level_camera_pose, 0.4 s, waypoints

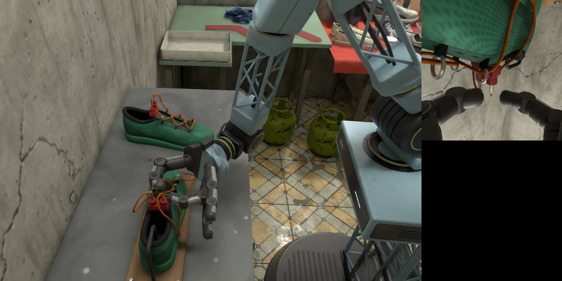R -94 550 462, -67 0 -74, 74 0 -67, 21, tips 0 -23 158, 30 121 160, 0 21 160, -30 124 157. Camera 701, 1 65 76, 100 -1 0
R476638366433500426574500433021t500500500i500500500m500500500r500500500

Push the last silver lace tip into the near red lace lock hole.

R478627368433500426574500433022t500499500i500504496
